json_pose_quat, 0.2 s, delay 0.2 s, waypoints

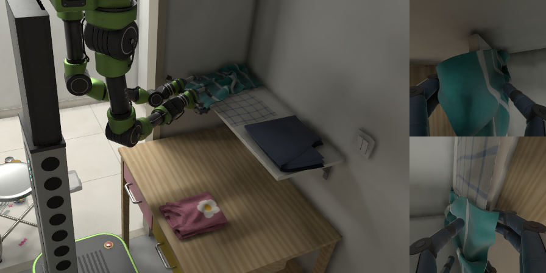R 616 79 1086, 90 17 -41, -35 -28 -89, 43, tips 0 -30 145, 12 30 147, -12 30 147. L 623 233 1076, 90 28 -33, 39 -20 90, 80, tips 0 49 145, 12 -47 147, -12 -48 147. Base. Camera -280 -1381 2104, 43 69 -58, 88 -46 10
{"right": {"position": [0.616, 0.079, 1.086], "rotation": [0.382, -0.698, 0.465, -0.388], "gripper": 0.043, "thumb": [0.000, -0.030, 0.145], "index": [0.012, 0.030, 0.147], "middle": [-0.012, 0.030, 0.147]}, "left": {"position": [0.623, 0.233, 1.076], "rotation": [0.269, 0.578, 0.574, 0.514], "gripper": 0.080, "thumb": [0.000, 0.049, 0.145], "index": [0.012, -0.047, 0.147], "middle": [-0.012, -0.048, 0.147]}, "base": [0.000, 0.000, 0.000]}

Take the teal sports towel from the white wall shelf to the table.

{"right": {"position": [0.615, 0.079, 1.088], "gripper": 0.039, "thumb": [0.000, -0.028, 0.145], "index": [0.012, 0.028, 0.147], "middle": [-0.012, 0.028, 0.146]}, "left": {"position": [0.614, 0.235, 1.079], "rotation": [0.269, 0.575, 0.575, 0.516], "gripper": 0.068, "thumb": [0.000, 0.044, 0.145], "index": [0.012, -0.043, 0.147], "middle": [-0.012, -0.044, 0.146]}}
